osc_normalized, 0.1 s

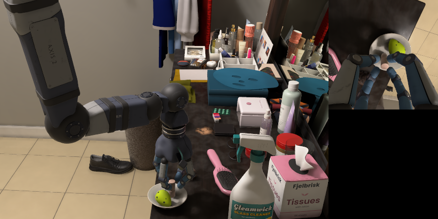R 293 -70 61, 0 0 -100, -20 98 0, 28, tips 0 -21 146, 22 0 146, 0 23 146, -22 0 146. Base. Camera -344 -669 720, 63 63 -45, 70 -71 0

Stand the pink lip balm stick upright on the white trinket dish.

[0.000, 0.000, 0.028, 0.000, 0.000, 0.000, 0.59, 0.000, -0.015, 0.000, 0.010, 0.000, 0.000, 0.000, 0.007, -0.001, -0.010, 0.000, 0.000, 0.000, 0.000, 0.000]
